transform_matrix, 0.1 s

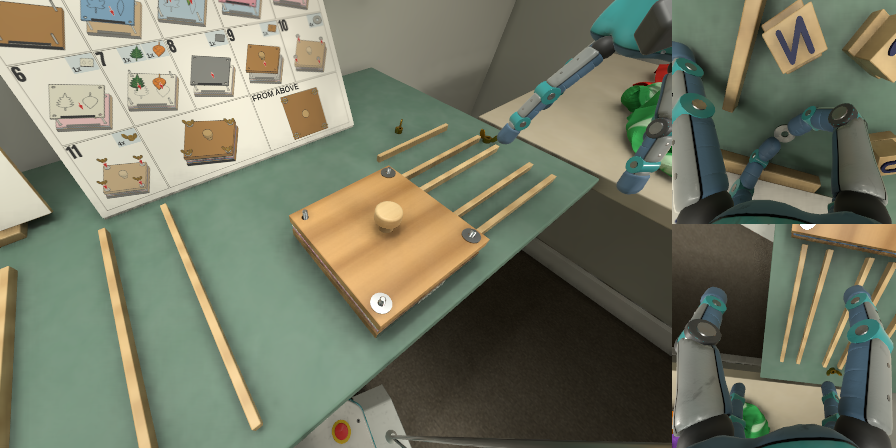R 292 -343 928, 0 -1 -100, 94 -34 0, 126, tips 0 -72 123, 74 0 123, 0 72 124, -74 0 123. L 402 393 799, 0 0 -100, -99 11 0, 15, tips 0 14 110, 92 0 112, 0 -14 110, -92 0 112. Base. Head -20 50. Camera 148 -27 1077, 60 -22 -77, -34 -94 0
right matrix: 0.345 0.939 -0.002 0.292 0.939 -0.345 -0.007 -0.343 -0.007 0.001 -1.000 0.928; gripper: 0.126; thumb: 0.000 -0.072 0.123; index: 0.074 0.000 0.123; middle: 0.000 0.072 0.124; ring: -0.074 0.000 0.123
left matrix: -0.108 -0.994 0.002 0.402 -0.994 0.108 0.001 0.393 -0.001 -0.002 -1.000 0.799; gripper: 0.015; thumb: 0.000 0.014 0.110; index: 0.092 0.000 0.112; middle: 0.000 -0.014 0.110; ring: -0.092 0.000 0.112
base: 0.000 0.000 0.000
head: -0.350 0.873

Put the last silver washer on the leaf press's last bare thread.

right matrix: 0.345 0.939 -0.002 0.292 0.939 -0.345 -0.007 -0.342 -0.007 0.000 -1.000 0.928; thumb: 0.000 -0.067 0.123; index: 0.069 0.000 0.123; middle: 0.000 0.068 0.123; ring: -0.069 0.000 0.123
left matrix: -0.108 -0.994 0.000 0.402 -0.994 0.108 0.004 0.394 -0.004 0.000 -1.000 0.801; gripper: 0.000; thumb: 0.000 0.012 0.109; index: 0.087 0.000 0.116; middle: 0.000 -0.010 0.108; ring: -0.087 0.000 0.116
base: 0.000 0.000 -0.001
